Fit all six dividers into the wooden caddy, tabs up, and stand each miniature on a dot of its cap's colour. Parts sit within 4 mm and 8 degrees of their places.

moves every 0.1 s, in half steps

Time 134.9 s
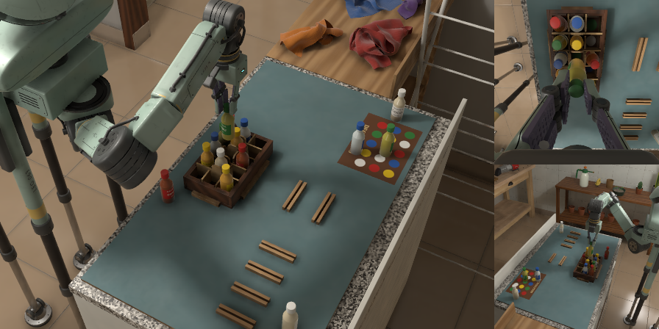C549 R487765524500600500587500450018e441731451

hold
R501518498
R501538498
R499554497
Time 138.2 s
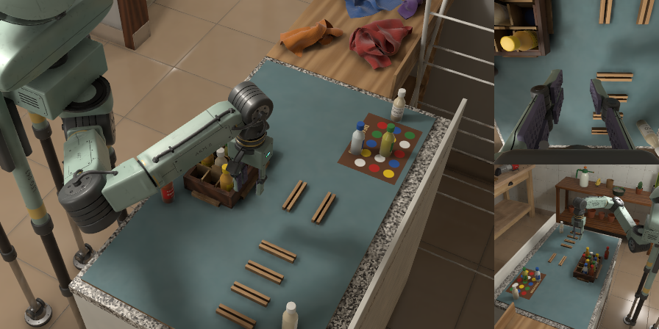C549 R501784476500600501587501451036e424747437

R534500391e492512494
R533500392e497510497
R534500391e499492502
R533502392e501480507
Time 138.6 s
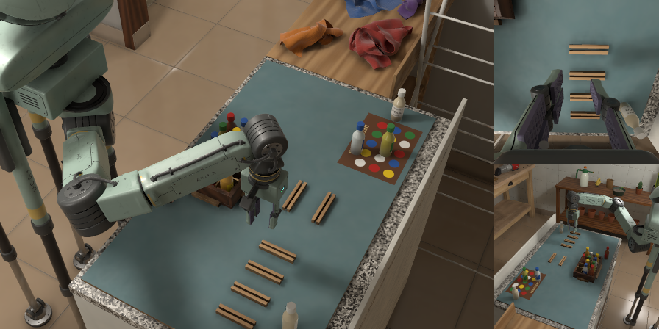C549 R508784453499600501587501450036e423748436

R532500394e512486507
R536500391e524500506
R536500391e534506506
R536502391e542506509
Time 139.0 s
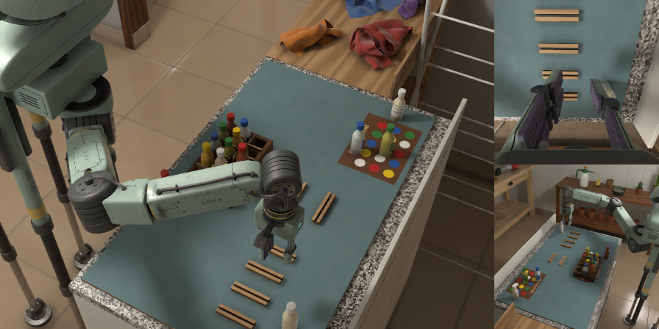C549 R514784429500600501587501451036e427748438

R534500395e550504515
R530506404e552508516
R526520420e546512513
R518528447
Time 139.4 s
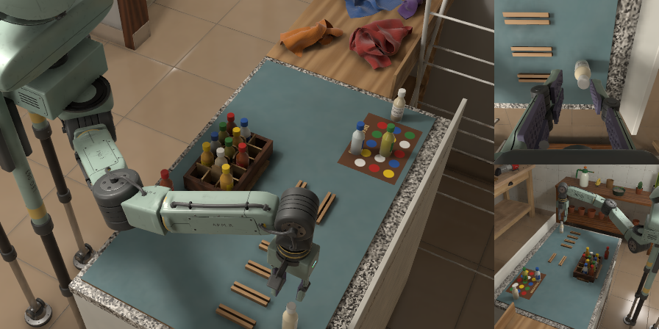C549 R519786411499600502587501450036e438750441

R511526474
R506518492
hold
hold
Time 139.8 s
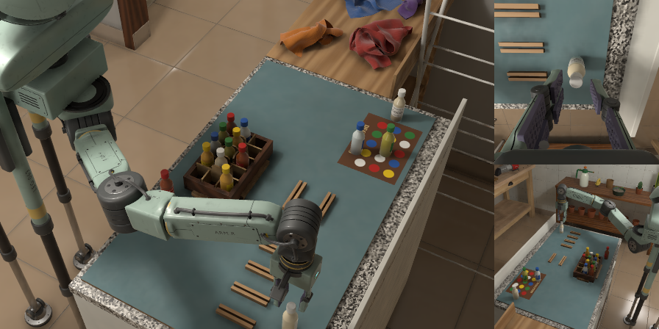C549 R520790408500600501587500451036e439752441

hold
R500516500
R499532497
R499534497
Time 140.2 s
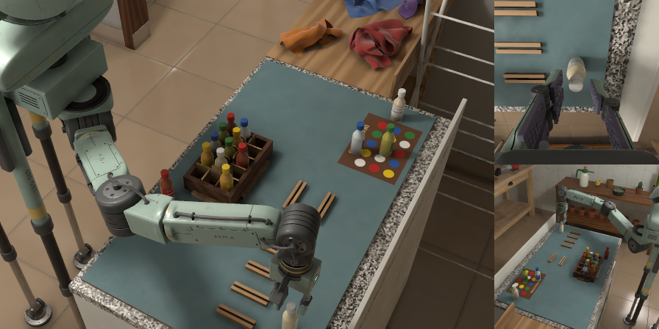C549 R520793408500600500587500450036e438753440

R500524500500500500464
R499512502
R500504500
hold
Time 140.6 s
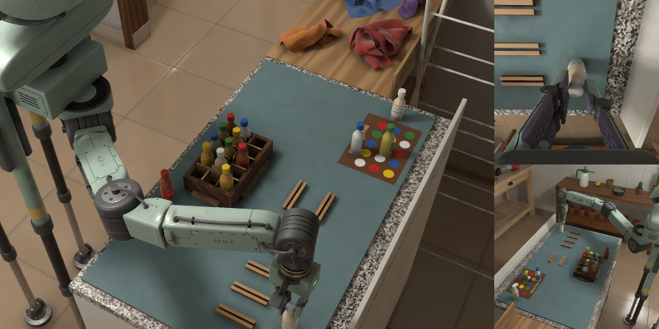C549 R520796408500600500587500450018e438755439

hold
hold
R500482500
R499458502
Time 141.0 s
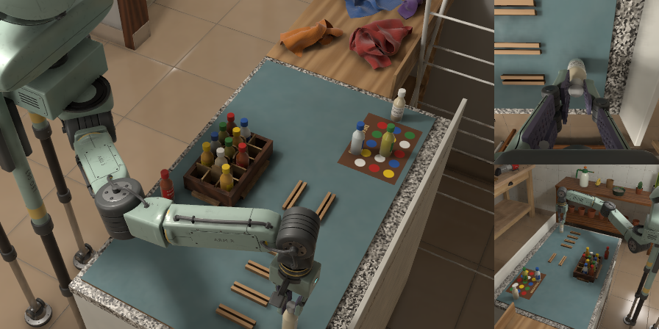C549 R520794408500600500587500450018e438755439

R497428507e508460517
R493410517e507450520
R484404532e493448517
R475410548
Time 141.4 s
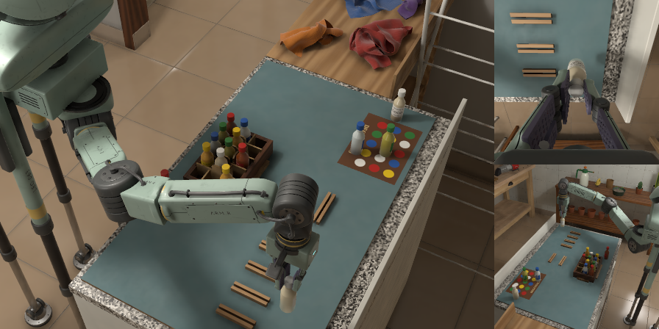C549 R519778412500600500587500451018e438746443

R466422564
R461434577
R454452587e444470493
R452468592e442476493
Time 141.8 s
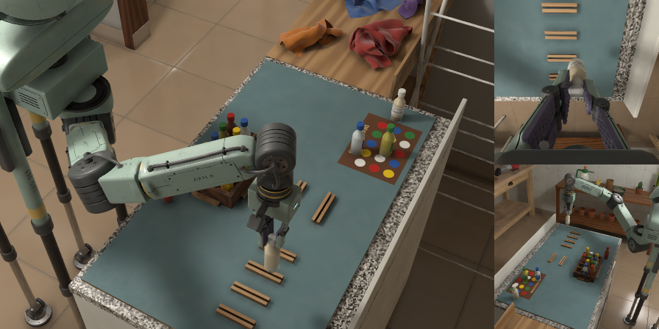C549 R509763430501600499587499450018e429738442

R449484598e445486492
R448494600e449492493
R448500600e452492495
R449500598e458492497
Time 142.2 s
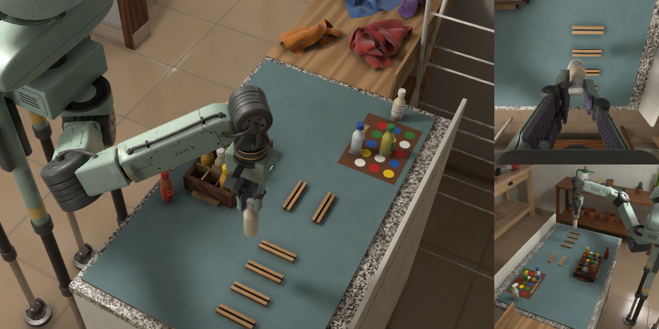C549 R499761451501600499587499450018e417735441

R448502600e463490499
R448502600e468488504
R448500602e472486505
R448500602e477484508
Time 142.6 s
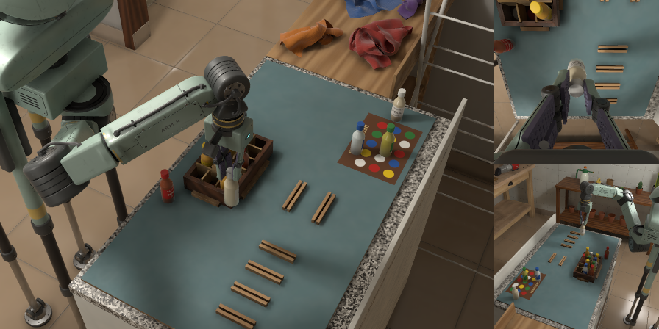C549 R488761472501600499587499451018e410732442

R448500600e481482509
R448502600e490486509
R448500602e511502500
R448500600e520502500
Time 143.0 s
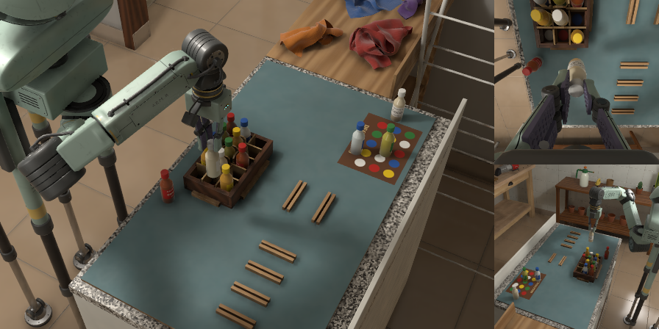C549 R478761493501600499587499451018e408730443

R453502595e530502500
R456504588e536502502
R467510566e530504502
R479514543e527510498
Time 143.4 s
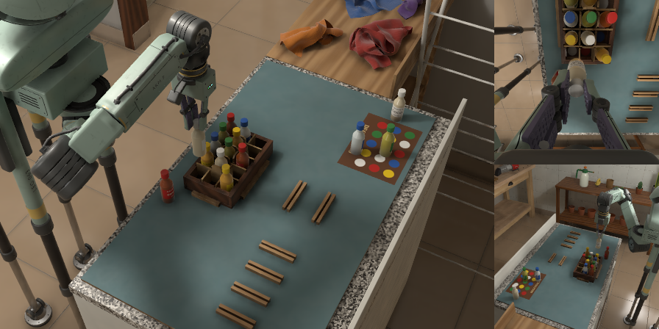C549 R470763509500600499587499450018e414730444

R489514521e527518494
R496510509e524522491
R498506504e513514495
hold
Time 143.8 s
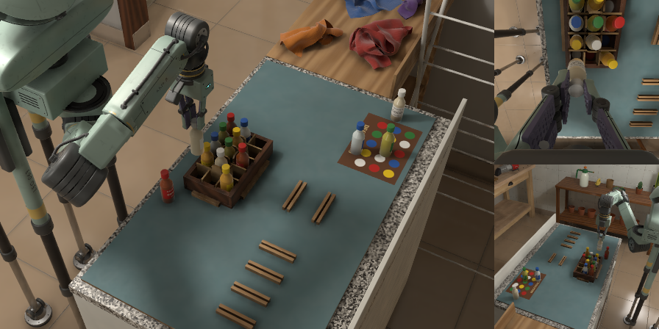C549 R469765511500600500587500450018e418733442

R500500500
hold
hold
hold
R500518500
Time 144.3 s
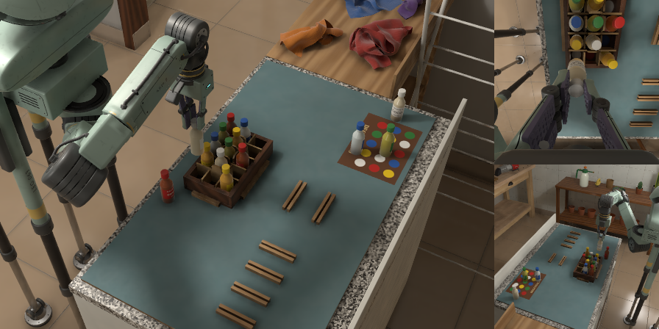C549 R469765511500600500587500450018e418733442

R501538498
R501556498
R500562500
R497562501e497524488
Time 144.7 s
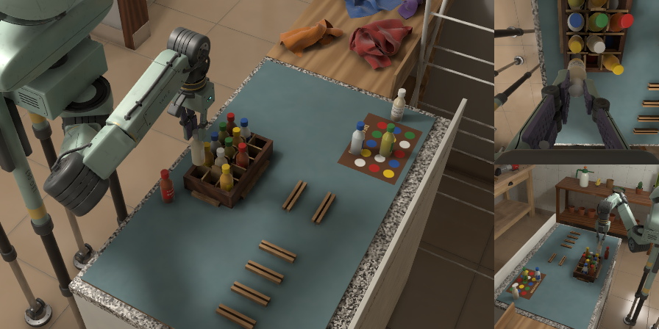C549 R469775511500600500587500450018e419738440

R498556499e495518491
R500556500e498520490
R500552500e501520492
R500544500e501518494
